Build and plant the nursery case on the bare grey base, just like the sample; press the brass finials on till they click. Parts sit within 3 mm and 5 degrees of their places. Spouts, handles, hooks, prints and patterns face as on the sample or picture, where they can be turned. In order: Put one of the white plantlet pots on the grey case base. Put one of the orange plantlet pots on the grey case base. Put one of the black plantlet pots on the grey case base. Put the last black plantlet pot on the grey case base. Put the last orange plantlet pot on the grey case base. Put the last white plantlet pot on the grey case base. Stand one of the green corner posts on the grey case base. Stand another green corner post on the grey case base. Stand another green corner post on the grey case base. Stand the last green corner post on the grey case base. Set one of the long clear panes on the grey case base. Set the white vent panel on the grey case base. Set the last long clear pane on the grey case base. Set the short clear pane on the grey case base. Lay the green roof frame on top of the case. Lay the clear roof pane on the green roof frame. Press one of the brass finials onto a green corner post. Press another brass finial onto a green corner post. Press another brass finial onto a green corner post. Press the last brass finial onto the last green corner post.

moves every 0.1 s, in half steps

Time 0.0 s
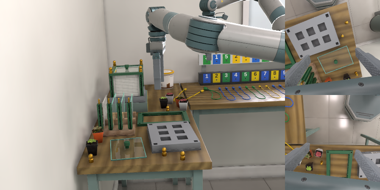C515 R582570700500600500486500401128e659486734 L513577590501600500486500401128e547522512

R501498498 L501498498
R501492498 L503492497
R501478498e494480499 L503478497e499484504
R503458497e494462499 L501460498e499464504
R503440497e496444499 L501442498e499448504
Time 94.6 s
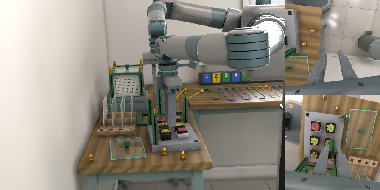C515 R516590608500600500400500497020e525502690 L520600538501600501525501403033e565527466

R622498426e501482419
R622498426500496498500e504484413
R618506426
R613520430500496498500
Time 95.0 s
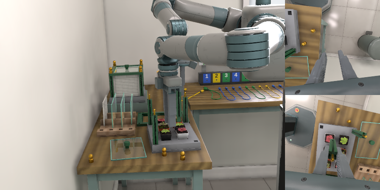C515 R535590596500600500400500495020e526499677 L520600538501600501525501403033e565527466

R593548443
R570570458
R544574477
R526562488
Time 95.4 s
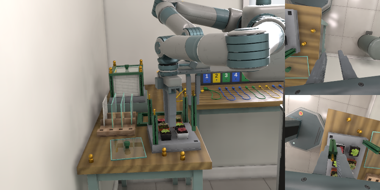C515 R548599588500600500400500493020e526503665 L520600538501600501525501403033e565527466

R512538497
hold
R504506501
hold
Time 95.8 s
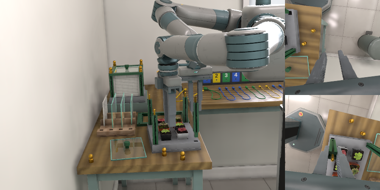C515 R549604587500600500400500493020e525507663 L520600538501600501525501403033e565527466

hold
hold
R500510502
R500520502
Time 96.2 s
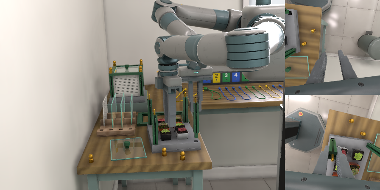C515 R549605587500600500400500493020e525507663 L520600538501600501525501403033e565527466

R502526501
R502524501499500502500
R502524501
R502524501
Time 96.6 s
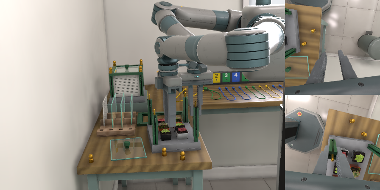C515 R549610587500600500400500493020e525509662 L520600538501600501525501403033e565527466

R502530501
R502536501
R502542501
R502544501
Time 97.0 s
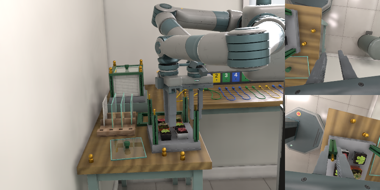C515 R549613587499600500400499493020e525512662 L520600538501600501525501403033e565527466

R502536501
R502524501500500500500
R502510501
R502502501
R502500501
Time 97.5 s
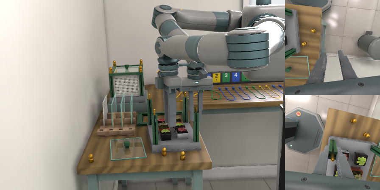C515 R549615587500600500400500493020e524513661 L520600538501600501525501403033e565528466

hold
hold
hold
R502498501
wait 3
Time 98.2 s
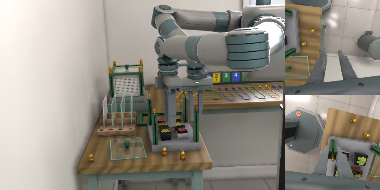C515 R549615587500600500400500493020e524513661 L520600538501600501525501403033e565527466

R502498501500500500513
hold
hold
hold
R502490501
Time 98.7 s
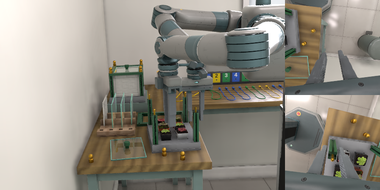C515 R549615587500600500400500493033e524513661 L520600538501600501525501403033e565527466

R502470501
R502440501
R503408503
R495392512
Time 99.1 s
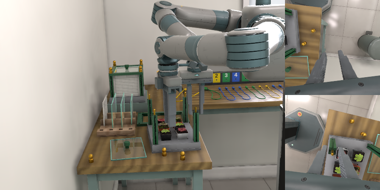C515 R549605587500600500400500493033e525509663 L520600538501600501525501403033e565527466

R473394535
R450416559
R428448585500502500500
R415474599
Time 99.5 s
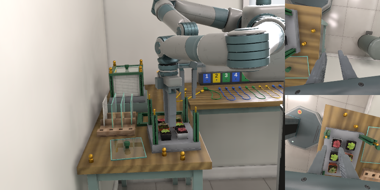C515 R541593596499600499400499494033e525500674 L520600538501600501525501403033e565527466

R408492606502504501500
R407498609e505504608
R407498609e509506607
R407498609500502502500e513508606
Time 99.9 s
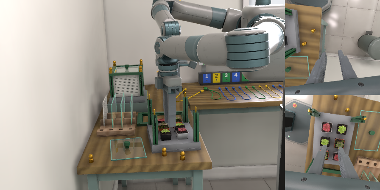C515 R525592613499600500400499495033e526501692 L520600538501600501525501403033e565528466

R407498609e516510599
R405498609500504502500
R405498609
R405498609
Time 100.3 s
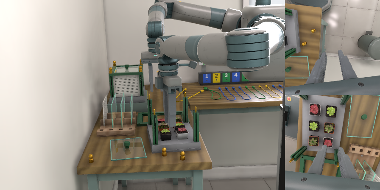C515 R512592627499600500400499497033e528503708 L520600538501600501525501403033e565528466

R407500609
R407502609500502502500
R409512608
R409522608500504502500
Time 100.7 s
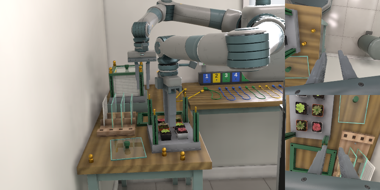C515 R494593646499600500400499498033e531506720 L520600538501600501525501403033e565528466

R408534606
R410540604e508538533
R410544604500502502500e504540524
R413544601e502540518
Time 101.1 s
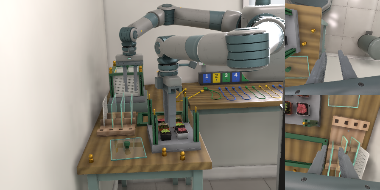C515 R479599662499600500400499499033e533512726 L519600538501600501525501403033e565528466

R421548593500504502500
R435550579
R456550556
R475542533
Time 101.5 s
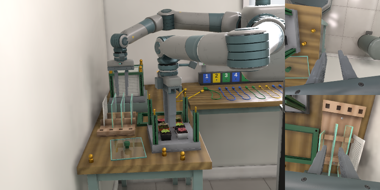C515 R469608674499600500400499501033e533519728 L519600538501600501525501403033e565528466

R491528514
hold
R500502502
hold
hold
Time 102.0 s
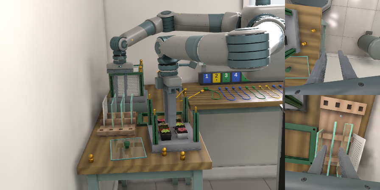C515 R468610675498600500400498501033e533521728 L520600538501600501525501403033e565528466

R502522501500500500487
R502544501
R502560501
R502558501
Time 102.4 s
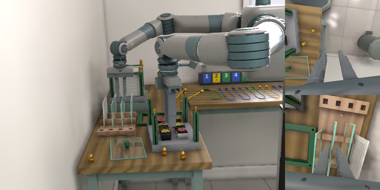C515 R468617675498600500400498501020e532524727 L520600538501600501525501403033e565528466

R502540500
hold
hold
hold
hold
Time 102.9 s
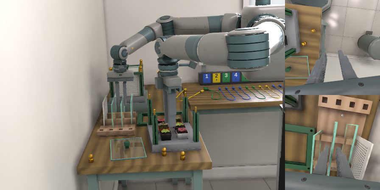C515 R468621675498600500400498500020e532527727 L520600538501600501525501403033e565528466

R503498503500500502480
hold
hold
R502498501
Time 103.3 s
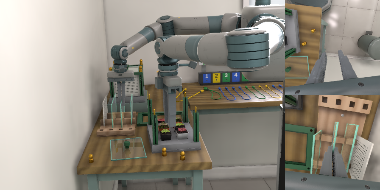C515 R468621675498600501400497501003e532527727 L520600538501600501525501403033e565528466

R502486501
R502466501
R505434497
R510406489500498500500
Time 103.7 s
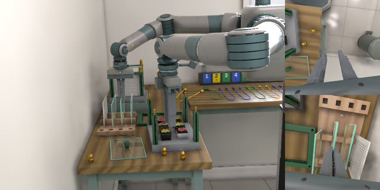C515 R468615674498600501400498500003e532525728 L519600538501600501525501403033e565528466

R517386475e503434495
R526378461e501428487
R533378447500498498500e499430480
R538382435e497432472
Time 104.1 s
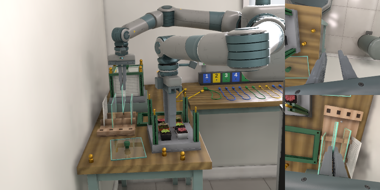C515 R471599669497600500400497500003e533514727 L520600538501600501525501403033e565527466

R545394423500496498500e496438466
R552410409e491444455
R558428400500496500500e490452451
R562446391500496498500e486460440
